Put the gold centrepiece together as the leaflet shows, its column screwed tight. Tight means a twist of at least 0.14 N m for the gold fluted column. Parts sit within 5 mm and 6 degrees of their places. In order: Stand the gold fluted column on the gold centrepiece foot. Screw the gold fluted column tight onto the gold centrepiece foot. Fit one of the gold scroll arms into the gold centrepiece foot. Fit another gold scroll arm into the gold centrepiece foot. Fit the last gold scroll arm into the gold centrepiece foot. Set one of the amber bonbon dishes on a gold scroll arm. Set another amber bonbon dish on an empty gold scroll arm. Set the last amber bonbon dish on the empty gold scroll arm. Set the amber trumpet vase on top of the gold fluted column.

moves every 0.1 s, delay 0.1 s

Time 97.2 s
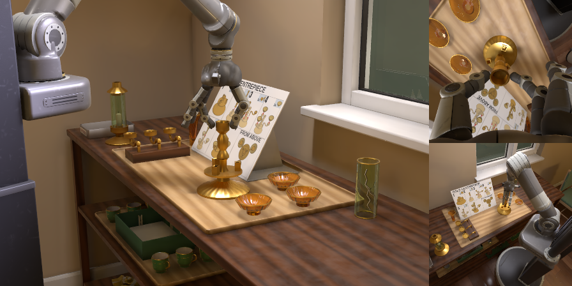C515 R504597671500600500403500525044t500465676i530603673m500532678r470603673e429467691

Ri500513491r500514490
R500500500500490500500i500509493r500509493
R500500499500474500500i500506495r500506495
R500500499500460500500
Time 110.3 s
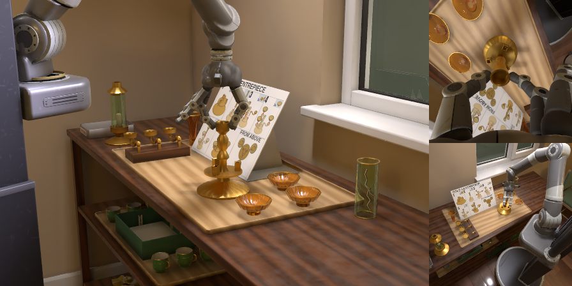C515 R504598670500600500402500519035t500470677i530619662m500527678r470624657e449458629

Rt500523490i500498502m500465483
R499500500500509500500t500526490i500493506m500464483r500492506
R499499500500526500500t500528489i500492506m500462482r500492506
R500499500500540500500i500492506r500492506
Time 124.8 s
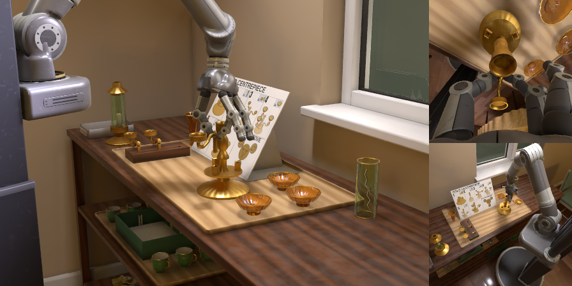C515 R499605661494598483586497449009t500483675i530595676m500515677r470599675e438460673

R500515500
R500511500m500461477r500499500
R500510500
R500511500
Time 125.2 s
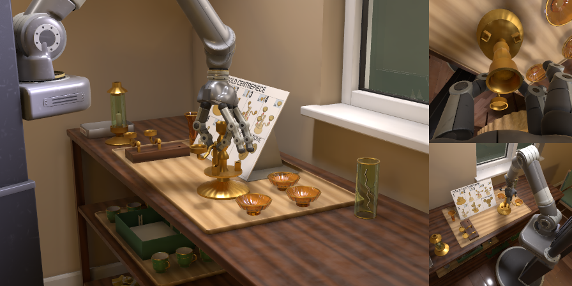C515 R499612661494598483586496449009t500483675i530595676m500515677r470598675e443465675

R500512500r500497501
R500513500
R500512500
R500507500
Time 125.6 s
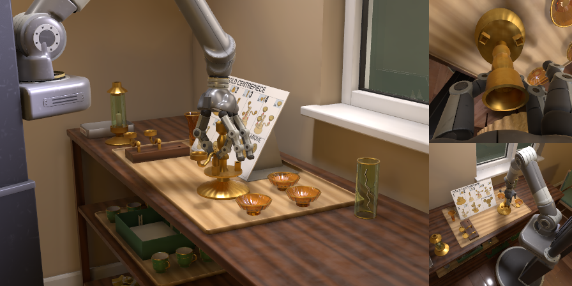C515 R499617662494598483586496449009t500483675i530595676m500515677r470596676e446468676

R500502500
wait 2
R500500500t500513495m500479491
R500501500t500499500m500499500
Rt500498500m500501500
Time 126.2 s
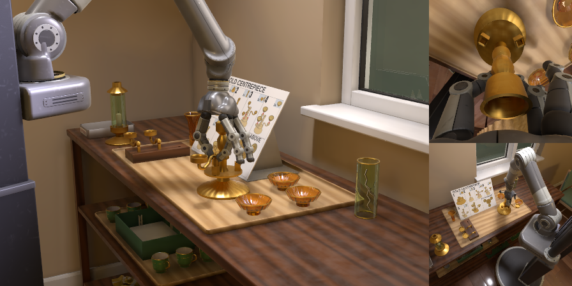C515 R499619661494598483586496449009t500482675i530595676m500515678r470595676e447469676

Rt500497500m500502500
Rt500497500m500503500
Rt500492500i500509496m500508500r500508496
Rt500492500i500519490m500508500r500517491
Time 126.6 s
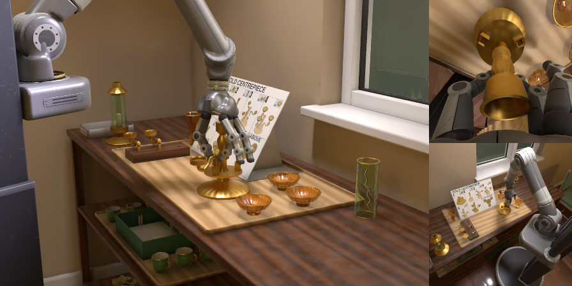C515 R499619662494598483586496449017t500479675i530595676m500518678r470596676e447469676

Rt500495500i500520489r500517490
Ri500516489r500516489
R500497500i500512491r500514490
R500487502i500509492r500511491
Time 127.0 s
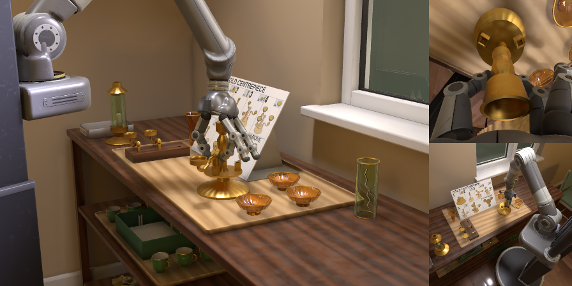C515 R499619662494598483586496449030t500473676i530614666m500525678r470612666e447469676

R496477503i500507494r500507494
R485471502r500504497
R475469504
R468468509499500500500
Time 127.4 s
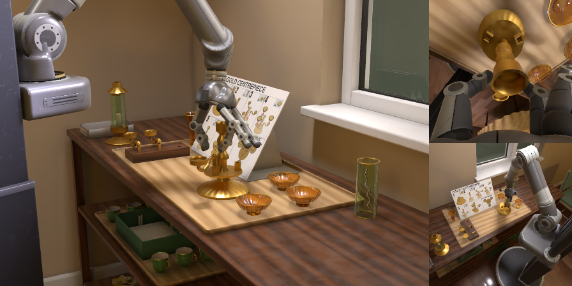C515 R496610663495599484586496449030t500473676i530621661m500526678r470624658e441463675

R466469518499498500500
R469474529501493500500
R474480539502488500500
R480488545502482501500
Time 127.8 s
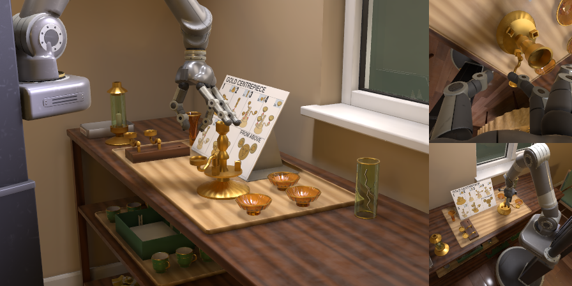C515 R482597670497599484588495453030t500473676i530621661m500526678r470625657e424451672

R485495549503479501500
R489500551504477501500
R490504551505475501500
R491507551506475501500
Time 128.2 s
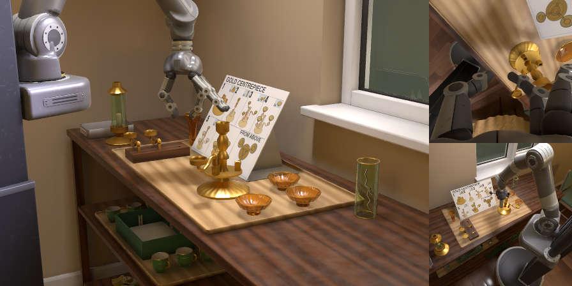C515 R475594692501599488598497481030t500473676i530621661m500526678r470625657e417450673

R491510550505476501500
R491512549505476502500
R490514549505478502500
R489516548504481502500
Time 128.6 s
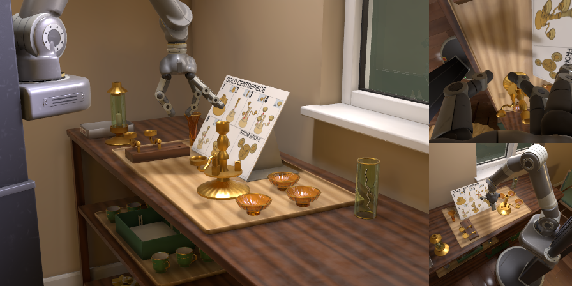C515 R471598714502600495598499519030t500473676i530621661m500526678r470625657e419453679

R487518547503484502500
R484519546
R482520545502498500500
R480522543
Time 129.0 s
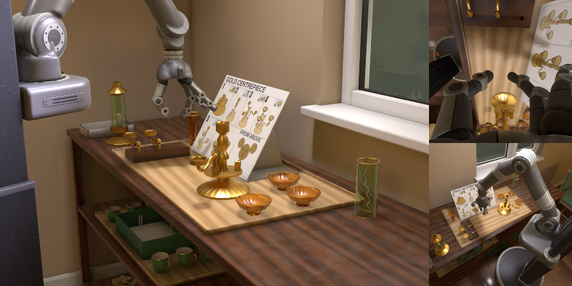C515 R466605735500600499591501541030t500473676i530621661m500526678r470625657e422461689

R478523541
R475524538
R475524532
R481522522
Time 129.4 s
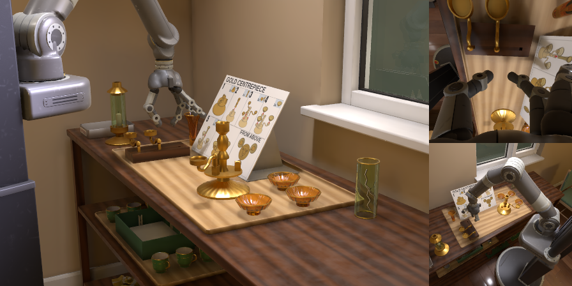C515 R456615753500600499591500541030t500473676i530621661m500526678r470625657e419471701

R488517513
R495508505
hold
hold
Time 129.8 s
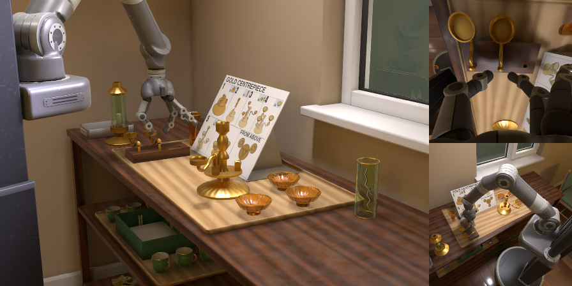C515 R450623760500600500591500541030t500473676i530621661m500526678r470625657e417477707

hold
R500500500
hold
R500507500
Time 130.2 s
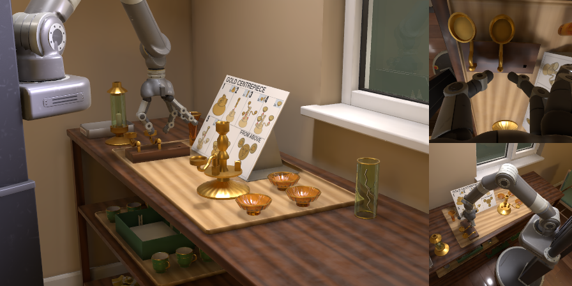C515 R450623760500600500591500541030t500473676i530621661m500526678r470625657e417477707

R501518500500499501500t500501500m500498500
R501523500499498501500t500504500m500495500
R501522499
R500514499t500501500m500498499
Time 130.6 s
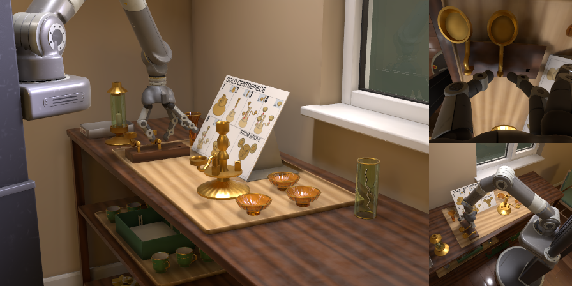C515 R450630760499600499590501543026t500474675i530621661m500523678r470625657e419481710

Rt500507498i500502498m500488496r500498502
Rt500501500i500504496m500498499r500499500
Rt500506498i500502498m500490497r500498502
Rt500511496i500499500m500483493r500495504
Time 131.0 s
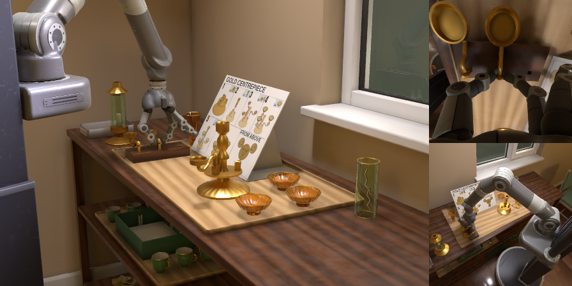C515 R450633760499600499590501543016t500478675i530620661m500517676r470623659e420484711

R500500500t500521491i500497503m500469484r500495504
Rt500523489i500495504m500467481r500492506
Rt500524490i500495504m500467482r500492506
Ri500494504r500492506
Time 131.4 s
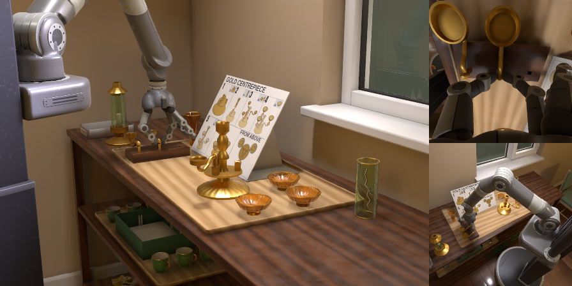C515 R450633760499600499590501543010t500481674i530615665m500514675r470616664e420484711

Ri500495504m500466482r500492505
Rt500522490m500466481r500492505
hold
Ri500499500r500493504
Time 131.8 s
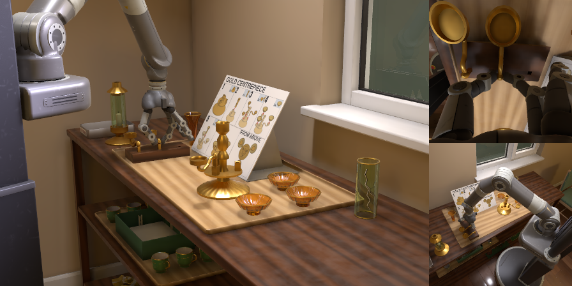C515 R450633760499600499590501543010t500482674i530608670m500514676r470606671e420484711

R500490500
R500477500i500498501
R502469497i500495503r500497501
R504468492i500494503r500497501
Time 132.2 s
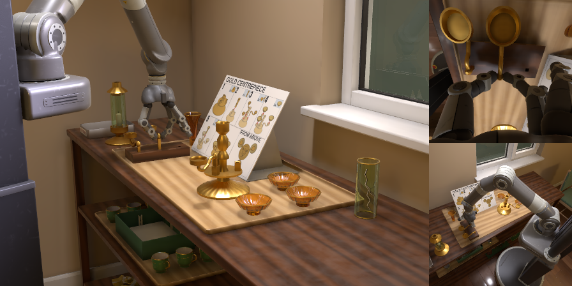C515 R451624760499600500590501543010t500482674i530606671m500514676r470600674e419478708

R511472482501500500500
R520477468i500496502r500496501
R526481458501499501500i500496502
R528484455
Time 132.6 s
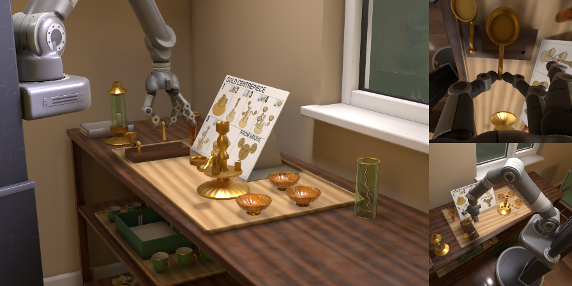C515 R457615750500600501590500543010t500482674i530600674m500514676r470596676e420470700

R528487455500499501500
R528488454501498501500i500497501
R529489454501498501500
R529490454501499501500
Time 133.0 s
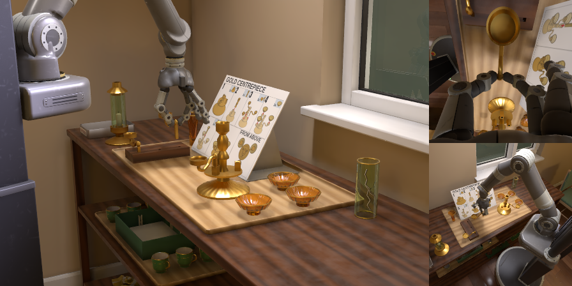C515 R471608727498600503589500545010t500482674i530596676m500514676r470594676e429460683

R529491454501499501500
R528492453500499501500
R529493453500499501500
R529494454501499501500
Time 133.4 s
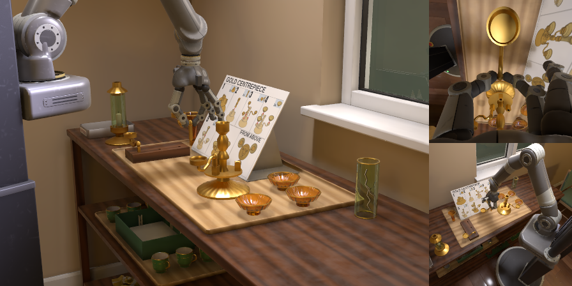C515 R481605709497600504588501547009t500482674i530595676m500514676r470594676e434458674

R529495454501499501500
R529496453501499501500
R527501457500499501500
R523507463500499501500
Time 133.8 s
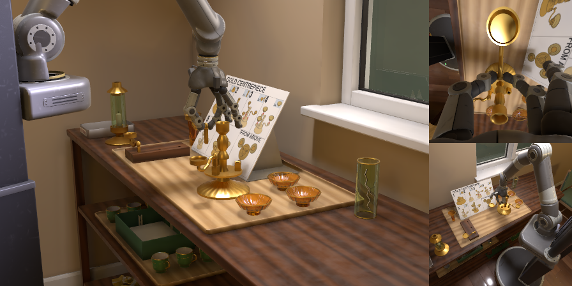C515 R495604686495600506587501548009t500482674i530595676m500514676r470594676e442457659

R515512476
R506513490
R501509498
hold
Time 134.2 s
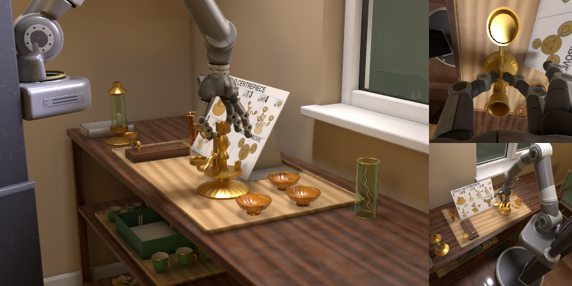C515 R499608680494600506587502549009t500482674i530595676m500514676r470594676e447460657

R500500500
hold
hold
R499502501
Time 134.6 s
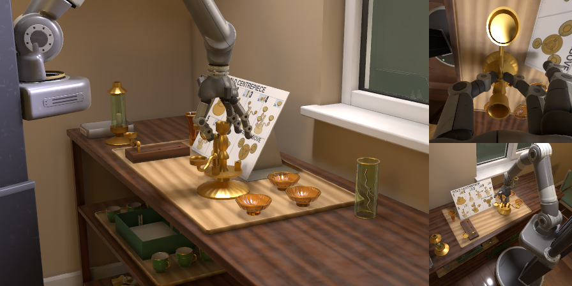C515 R499609680495600506587502549009t500482674i530595676m500514676r470594676e447460657

R499506501501500500500
R500509501
R500509500
R500509500
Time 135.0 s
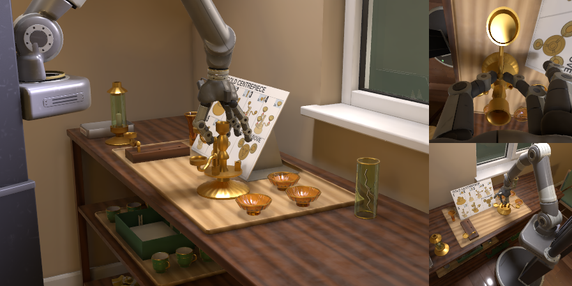C515 R499612680495600506587501549009t500482674i530595676m500514676r470594676e449462657

R500511500
R500513500
R500512500
R499508499
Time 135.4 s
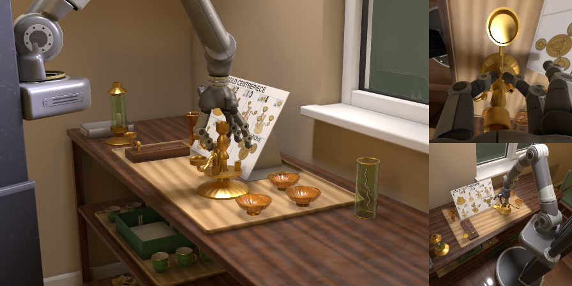C515 R499618680495600506587502549010t500482674i530595676m500514676r470594676e453465658

hold
R500500500
hold
Rt500520491i500499500m500468483
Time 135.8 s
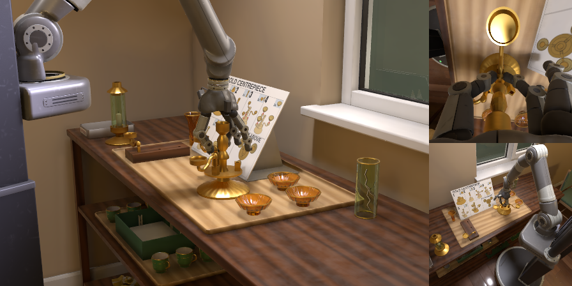C515 R499618680495600506587501549010t500482674i530595676m500514676r470594676e453466658

R500500500t500509497m500485494
R500501500t500499500i500501500m500500501
Rt500498500i500501500m500501500
R499501500500499500500t500497500m500503500
Rt500497500m500503500
Rt500494500i500511494m500507500r500511495
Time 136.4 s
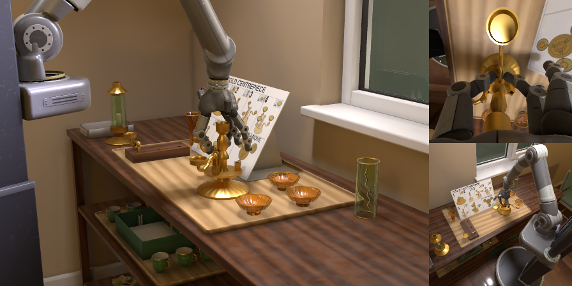C515 R499619680495600506587501549014t500479675i530596676m500516677r470594676e453466658

Rt500495501i500517491m500507501r500516491
Ri500517490m500506501r500521488
Rt500498501i500516489r500519487
R501492500i500511492m500502501r500515490
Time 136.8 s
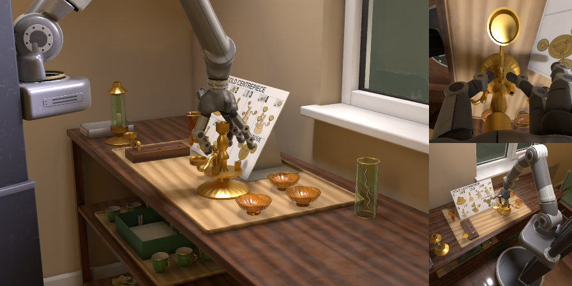C515 R499619680495600506587501550026t500474675i530610668m500523677r470609668e453466658

R500482499t500499500i500510491r500509493
R493478505t500499500
R482480514500501500500i500504496
R473483524499501499500i500503497r500501499
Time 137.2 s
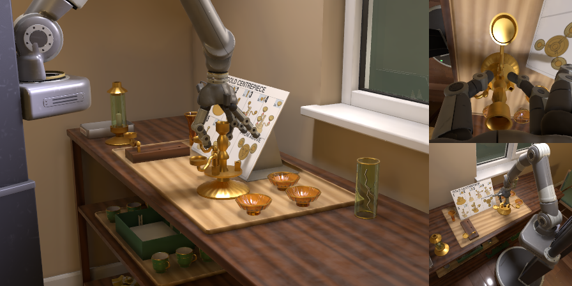C515 R497611681495600507587501549029t500473676i530619662m500525678r470624658e447460658

R467487531499501499500i500503497
R465491535499501499500i500503497
R465495537498502500500i500503497
R466498538i500507494
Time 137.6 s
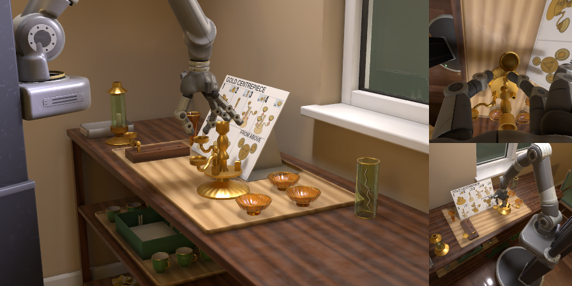C515 R485607693497600506588500548029t500473676i530618663m500525678r470624657e438456664

R468501539499501499500
R468504539499501499500
R468506539499502500500
R469508540499502499500
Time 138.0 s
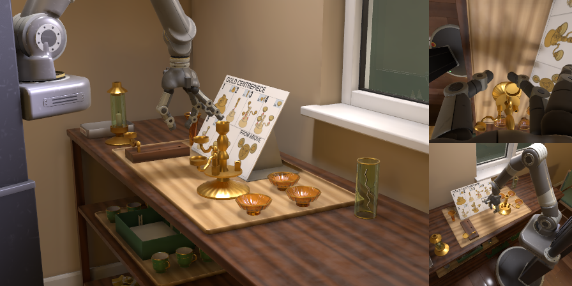C515 R470607710498600503589500546030t500473676i530624658m500525678r470624657e429455674

R469509539499501499500
R467511538499501500500
R468512537499501500500
R468513536499501499500
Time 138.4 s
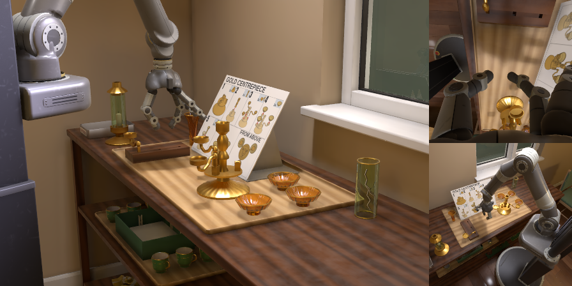C515 R456611728499600501590501544030t500473676i530625657m500525678r470624657e421459687

R467513536500501499500
R466514535
R468515533
R474515526
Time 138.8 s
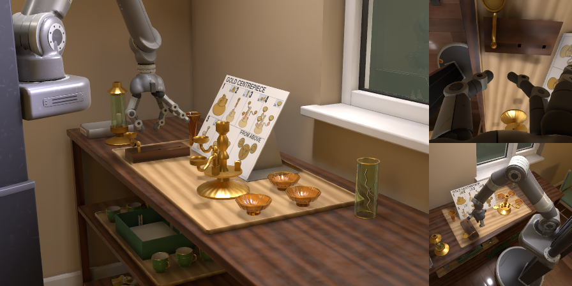C515 R440618746500600500591500542030t500473676i530625657m500525678r470624657e411467701

R481514517
R490509509
R497503503
hold
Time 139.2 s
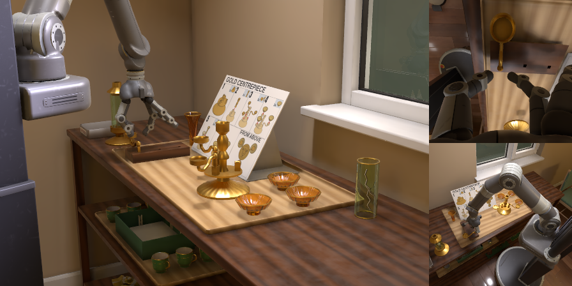C515 R433623752500600500591500542030t500473676i530625657m500525678r470624657e409470705

hold
hold
hold
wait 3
R501511499
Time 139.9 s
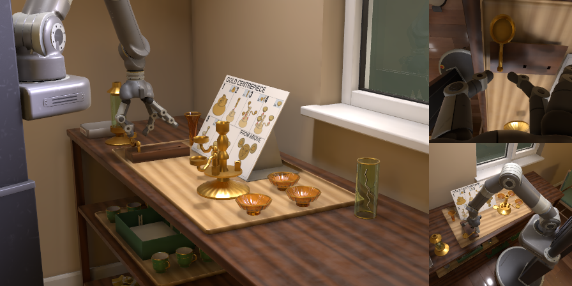C515 R433623752500600500591500542030t500473676i530625657m500525678r470624657e409470705

R501521499t500504500m500496500
R500524500
R500519501t500500501m500499500
R500511499t500506498i500498501m500490496r500498502
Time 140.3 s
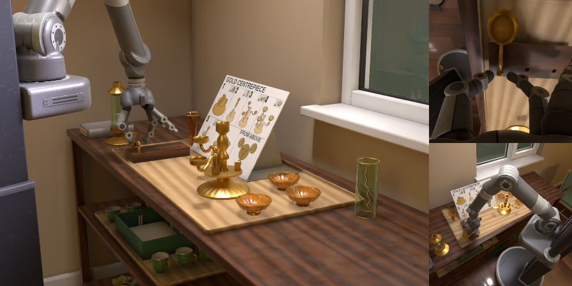C515 R434630752500600500591500543025t500475676i530625657m500523678r470624657e411475708

Rt500502500i500500499m500498500r500501500
R500500500500501500500t500506498i500499501m500491497r500498502
Rt500501501i500504497m500501502r500501499
Rt500503501m500498501
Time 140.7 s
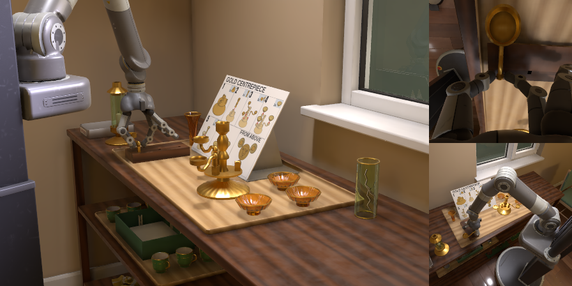C515 R433633752500600500591500542015t500478675i530621661m500517676r470624658e411477710

Rt500502500i500503497m500497500r500501499
Rt500514495i500499501m500480491r500498501
Rt500522489i500495504m500467482r500495504
Rt500525487i500492506m500464479r500492506
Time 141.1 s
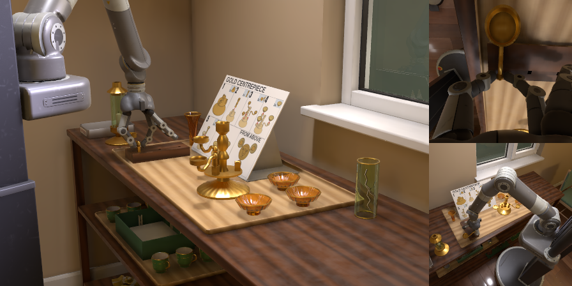C515 R433633752500600500591500542012t500480675i530622660m500515677r470622660e411477710

Rt500525488i500491507m500464480r500493505
Rt500524489i500492506r500495503
Ri500492505r500499501
Ri500493504r500501499
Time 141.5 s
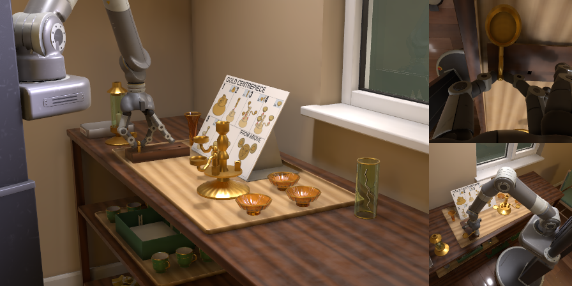C515 R434633752500600500591500542009t500482674i530613667m500515676r470607671e411477710

Ri500494503
R500497500i500493504
R500486500i500492504r500503498
R500475499
